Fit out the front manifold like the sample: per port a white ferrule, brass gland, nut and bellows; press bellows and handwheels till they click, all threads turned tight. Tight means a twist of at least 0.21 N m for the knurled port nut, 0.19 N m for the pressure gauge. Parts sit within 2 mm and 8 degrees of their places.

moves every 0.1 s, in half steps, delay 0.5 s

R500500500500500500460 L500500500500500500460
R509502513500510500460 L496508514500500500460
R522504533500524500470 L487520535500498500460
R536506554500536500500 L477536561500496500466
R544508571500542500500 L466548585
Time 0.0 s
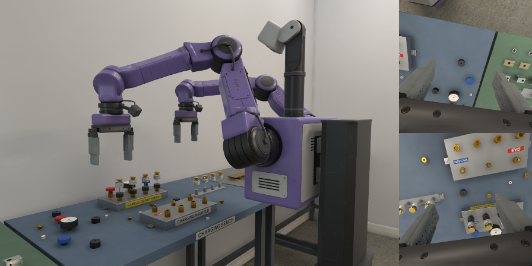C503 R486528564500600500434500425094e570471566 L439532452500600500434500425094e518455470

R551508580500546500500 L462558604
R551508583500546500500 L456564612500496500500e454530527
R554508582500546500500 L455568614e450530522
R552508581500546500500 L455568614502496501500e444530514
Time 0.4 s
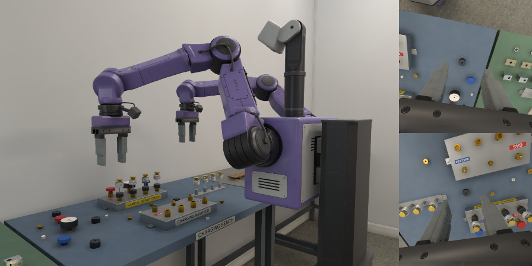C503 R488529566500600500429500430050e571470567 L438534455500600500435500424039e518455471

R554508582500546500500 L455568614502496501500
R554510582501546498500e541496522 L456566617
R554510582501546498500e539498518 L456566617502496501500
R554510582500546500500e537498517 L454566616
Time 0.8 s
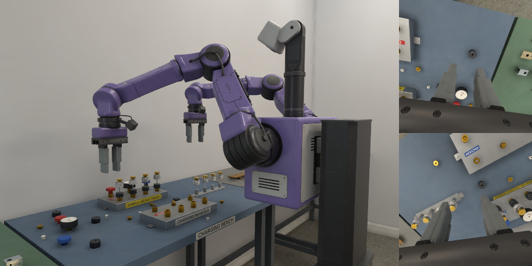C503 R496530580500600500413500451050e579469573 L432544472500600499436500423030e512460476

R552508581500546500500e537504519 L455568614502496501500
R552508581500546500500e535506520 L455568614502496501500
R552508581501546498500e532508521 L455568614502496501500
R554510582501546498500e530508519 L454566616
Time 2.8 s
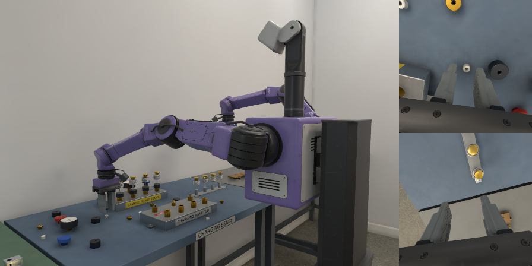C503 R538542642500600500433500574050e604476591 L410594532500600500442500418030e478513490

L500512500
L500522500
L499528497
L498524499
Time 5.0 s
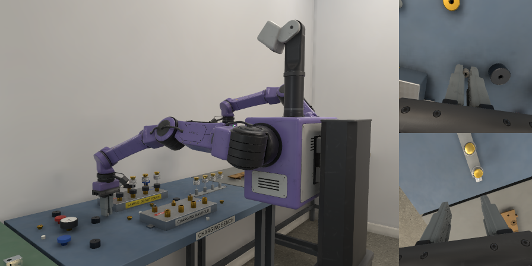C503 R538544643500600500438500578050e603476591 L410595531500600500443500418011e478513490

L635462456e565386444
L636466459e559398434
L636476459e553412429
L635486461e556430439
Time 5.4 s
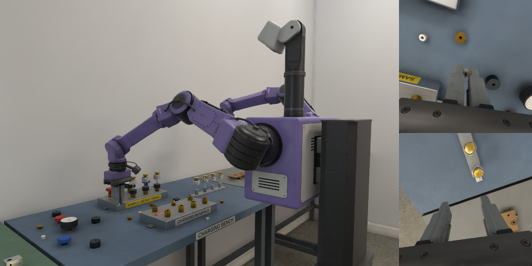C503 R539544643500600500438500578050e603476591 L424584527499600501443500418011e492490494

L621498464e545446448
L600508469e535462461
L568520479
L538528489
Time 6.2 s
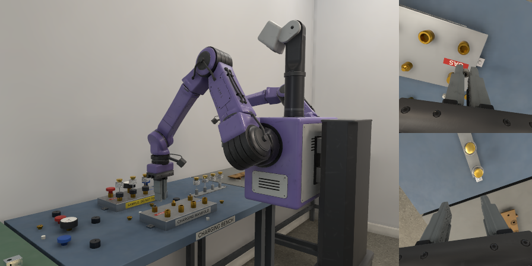C503 R539543643500600500438500578050e603476591 L466577512499600500443500418011e511460477

hold
hold
L498510499
L498520499
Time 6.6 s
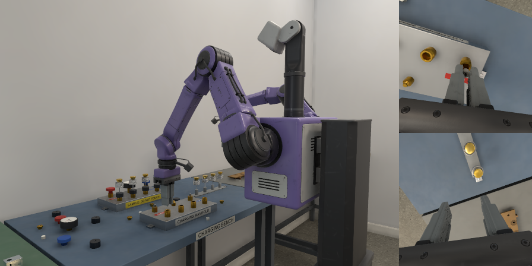C503 R538544643500600500438500578050e603476591 L471580511500600500443500418011e511460476

L498526499
L500524500
L500516500
hold
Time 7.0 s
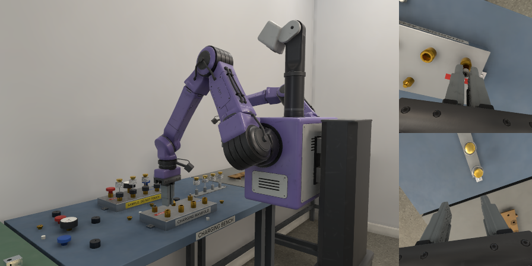C503 R538543643500600500438500578050e603476591 L471580511500600500443500418011e511460476

hold
hold
L500500500500502500520
hold
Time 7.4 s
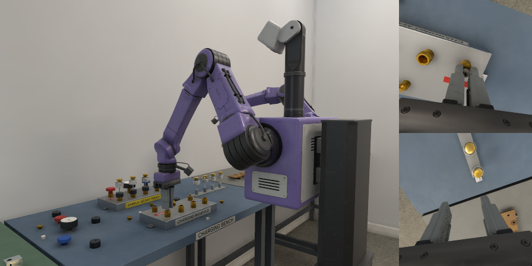C503 R538543643500600500438500578050e603476591 L471584511500600500443500418011e509462478

hold
hold
hold
hold
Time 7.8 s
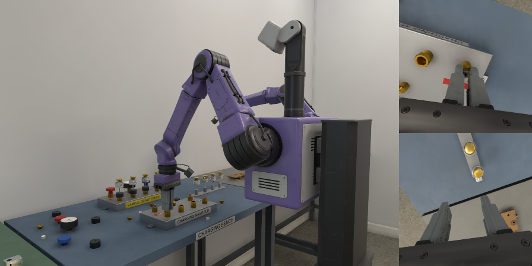C503 R538543643500600500438500578050e603476591 L471585511500600500443500418011e509462478

L500496500
L497478501
L491458506
L470452528
L446458551
L426472571
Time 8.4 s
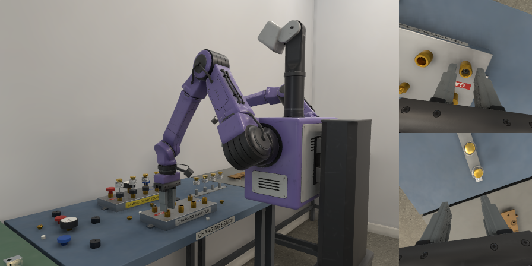C503 R538543643500600500438500578050e603476591 L471585511500600500442500418031e509462478

L414490582
L410510585
L411528583
L418546576
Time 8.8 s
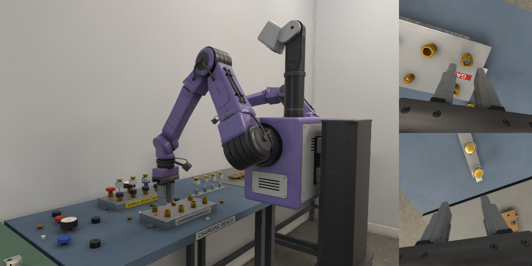C503 R539543642500600500438500578050e603476591 L468579513500600500442500418031e510461477

L428558568
L441564555
L454564542
L471554527
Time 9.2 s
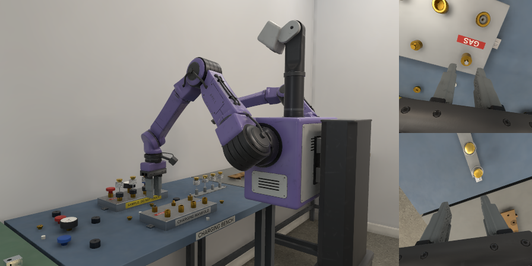C503 R538544643500600500438500578050e603476591 L455578527500600499442500418031e503468482

L486542515
L494526506
hold
hold
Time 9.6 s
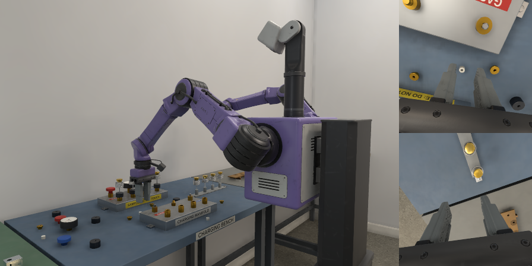C503 R538543643500600500438500578050e603476591 L443587538501600499442500418031e493482490

hold
hold
L500512500
L500522500
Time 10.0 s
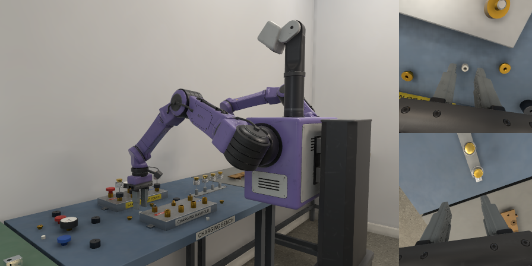C503 R538543643500600500438500578050e603476591 L440593541500600499442500418031e490490493

L500528500
L500524500
L500516500
hold
hold
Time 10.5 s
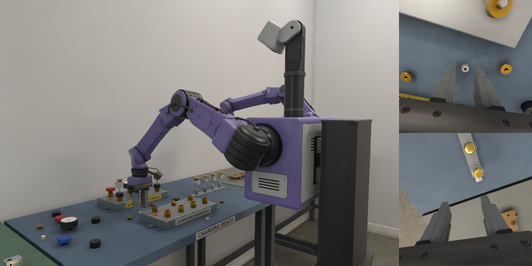C503 R538543643500600500438500578050e603476591 L440594541500600500442500418031e489491493

hold
L500500500502500501469
hold
hold
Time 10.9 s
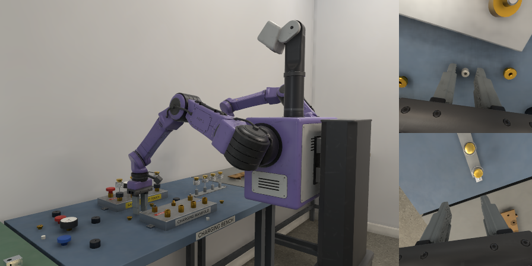C503 R538543643500600500438500578050e603476591 L440598541500600500442500418031e489494493

hold
hold
hold
L503476499
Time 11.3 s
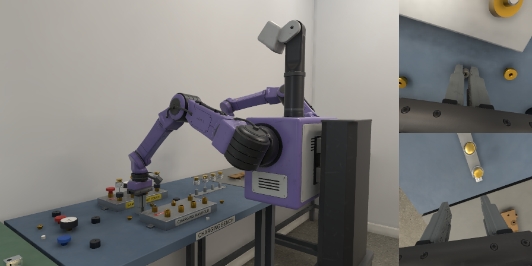C503 R538543643500600500438500578050e603476591 L440598541500600500442500418011e489494493

L509450497
L528422490
L553410480
L577410469
L596422462e564402460
L611442457e566412457
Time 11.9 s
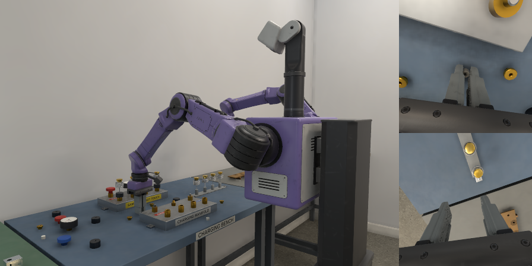C503 R538544643500600500438500578050e603476591 L440597541499600501442500418011e490491493

L618464453e557422451
L621480452e557436456
L620492454e550446456
L607504459499500497500e537460464
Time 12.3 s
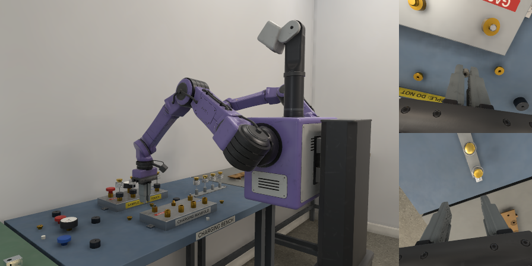C503 R538543643500600500438500578050e603476591 L447584538499600501442500418011e496480490

L589514465e528474475
L557522477e514490493
L530528486e504502505
L512522496e496506509
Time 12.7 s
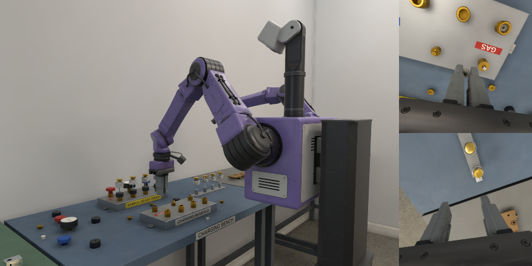C503 R538543643500600500438500578050e603476591 L466576531499600501443500418011e506466482

L504514498e496506507
Le499502502
hold
hold
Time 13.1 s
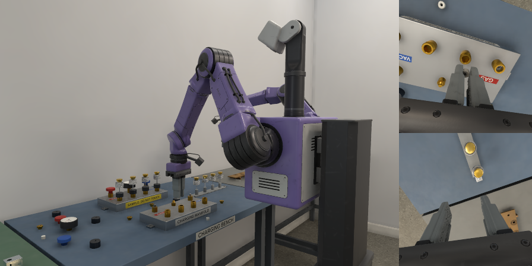C503 R539543643500600500438500578050e603476591 L481578525499600501443500418011e512460477

hold
L500510500
L500518500
L500524500
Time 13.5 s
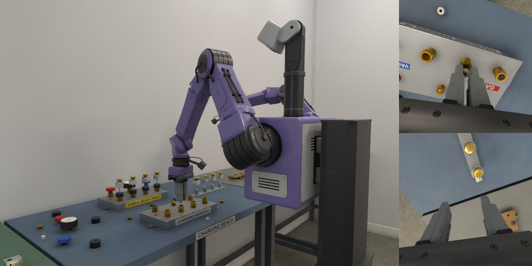C503 R538544643500600500438500578050e603476591 L483581524500600501442500418011e512461478

L500524500
hold
L500508500
hold
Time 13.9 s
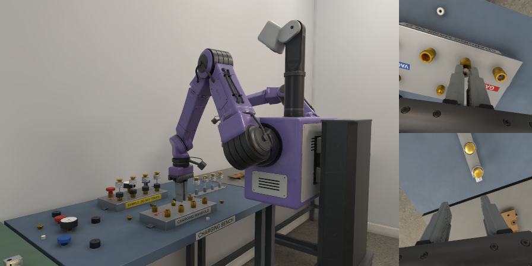C503 R538543643500600500438500578050e603476591 L483581524500600501443500418011e512461478

hold
hold
L500500500500500500520
hold
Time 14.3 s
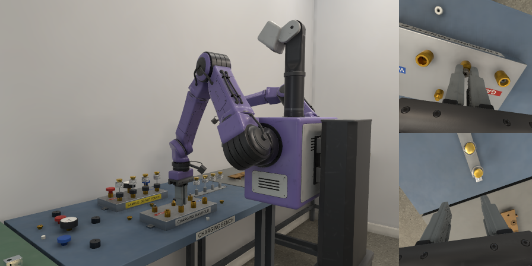C503 R538543643500600500438500578050e603476591 L483585524500600501443500418011e510463481

hold
hold
hold
hold
L503488499
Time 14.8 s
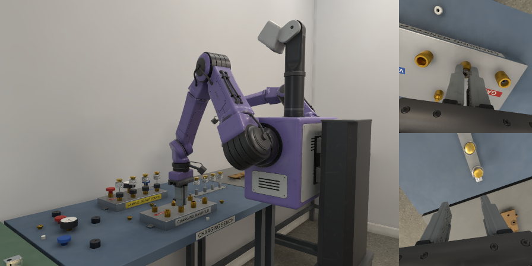C503 R538543643500600500438500578050e603476591 L483585524500600501443500418019e510463481

L509464501
L535454501e526472471
L574462503e528472468
L605488503e521482478
L620520506e511496498
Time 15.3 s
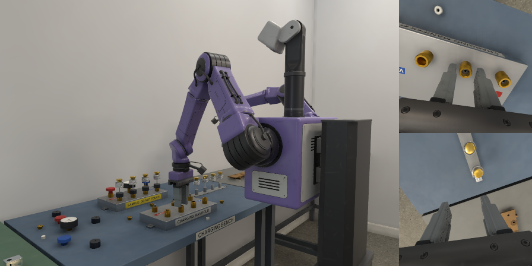C503 R538543643500600500438500578050e603476591 L483585524500600501443500418031e510463481

L606546506e503512521
L578566505e491528540
L546570503e485534545
L523562501
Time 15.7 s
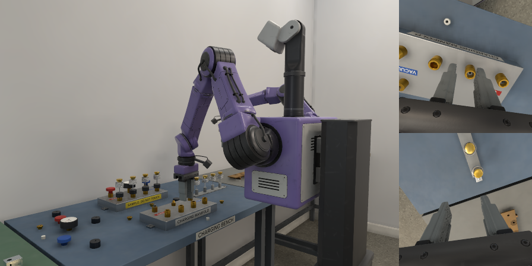C503 R538543643500600500438500578050e603476591 L490579524500600501443500418031e514460477

L507542500
L503522499
L500508500
hold
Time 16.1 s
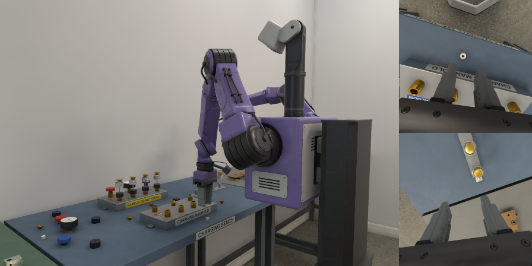C503 R539543643500600500438500578050e603476591 L507588525499600500443500418031e515462481

hold
hold
Le480502494
Le463506488
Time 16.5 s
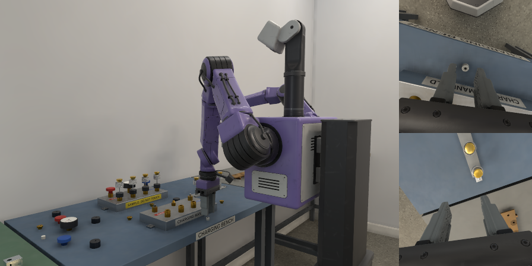C503 R538543643500600500438500578050e603476591 L508593525500600500443500418031e514465484

Le447508483
Le441512481
Le438514479
L500502500e441518481
L500512500
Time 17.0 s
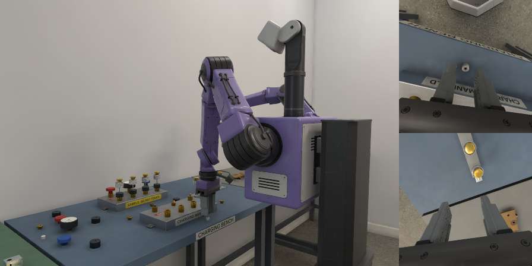C503 R538543643500600500438500578050e603476591 L508594525500600501443500418031e513465484

L500522500
L500526500
L500524500
hold
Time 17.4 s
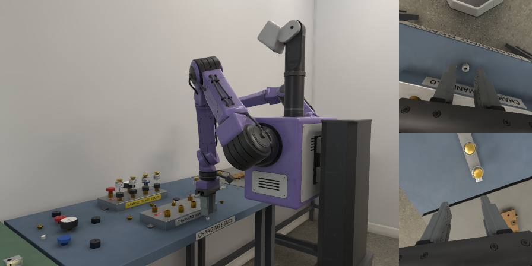C503 R538543643500600500438500578050e603476591 L508594525500600500443500418031e504467482

hold
L500502500
hold
hold
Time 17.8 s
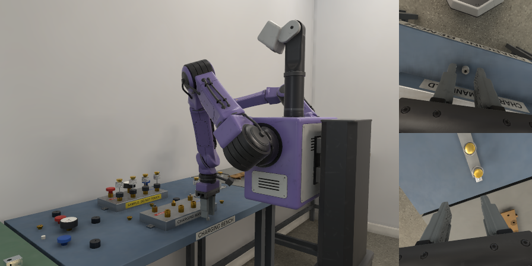C503 R538543643500600500438500578050e603476591 L508597525500600500443500418031e499470483

L500500500498500499469
hold
hold
hold
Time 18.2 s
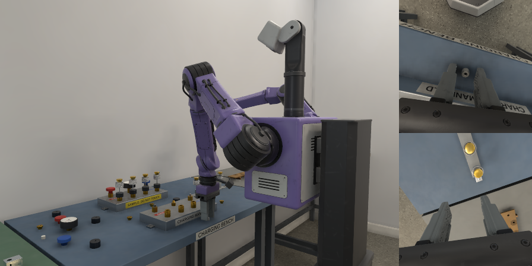C503 R538543643500600500438500578050e603476591 L508598525500600501443500418031e499471483

hold
hold
L500476500
L499450502
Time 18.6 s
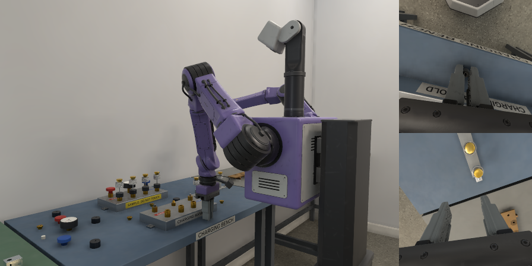C503 R538543643500600500438500578050e603476591 L508598525500600500443500418011e499471483

L491420506
L481402514e482466432
L461404532e472480439
L441420548e466498461
L434454555e468516491
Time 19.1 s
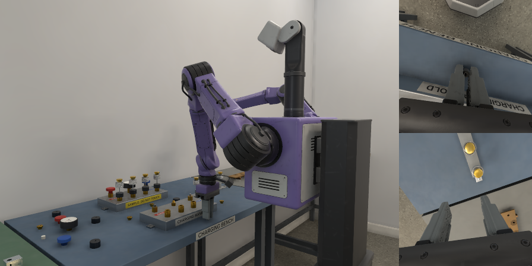C503 R538544643500600500438500578050e603476591 L508596525500600500443500418011e499471483

L438484553e472526510
L455510537
L474522522
L490520508
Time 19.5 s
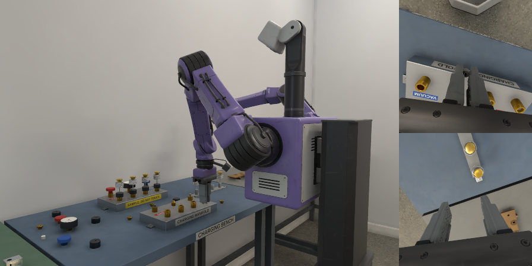C503 R539543642500600500438500578050e603476591 L503580530500600500442500418011e495465471

L499512502
hold
hold
hold
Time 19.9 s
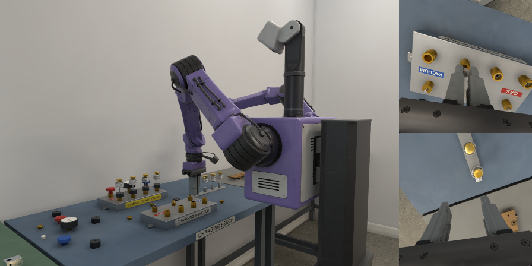C503 R538544643500600500438500578050e603476591 L495579537501600499443500418011e491468473

hold
L498510499
L498518499
L498524499
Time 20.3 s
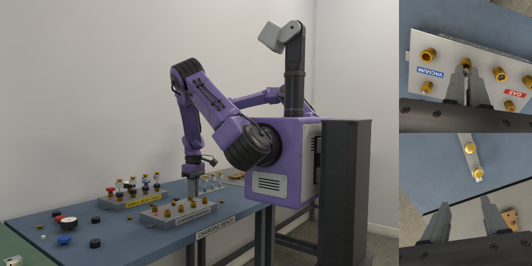C503 R538543643500600500438500578050e603476591 L494581537500600500443500418011e491470475

L499524502
hold
L500508500
hold
hold
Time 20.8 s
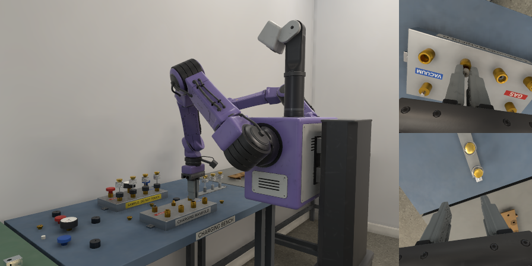C503 R538543643500600500438500578050e603476591 L494582537500600500442500418011e491470475

L500500500500500500527
hold
hold
hold
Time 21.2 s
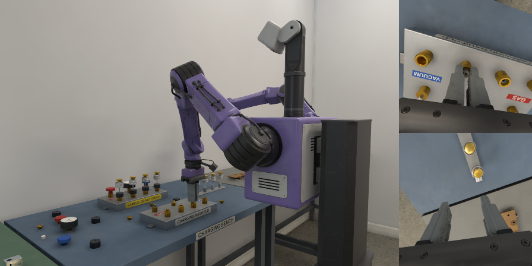C503 R538543643500600500438500578050e603476591 L494585537500600500443500418011e491472477

hold
hold
L502496501
L504476505
L512458515
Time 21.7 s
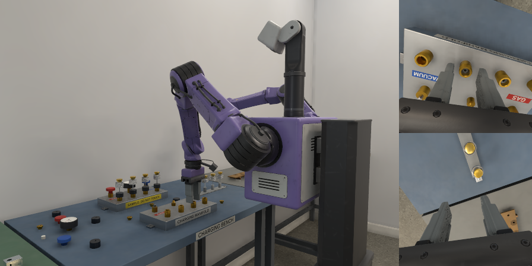C503 R538543643500600500438500578050e603476591 L494585537500600500443500418038e491472477

L531454544
L555464573e530506538
L573480597e538522563
L581494607e544536576
L582510610e550546582
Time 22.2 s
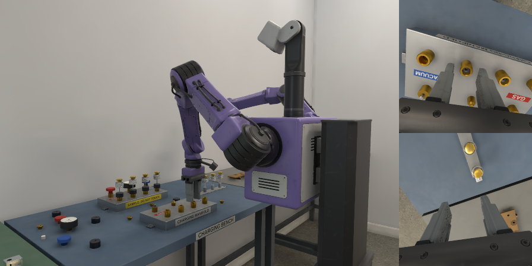C503 R538543643500600500438500578050e603476591 L494583538500600500443500418038e491471477

L581524607e549560584
L577538602e534580581
L573550597e519598574
L560554584e508604562
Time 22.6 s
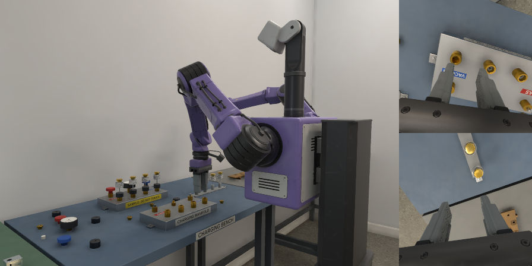C503 R538543643500600500438500578050e603476591 L503578550500600500443500418038e496472481

L549556567e505600548
L531550544e498582532
L517542525e493564519
L505528510
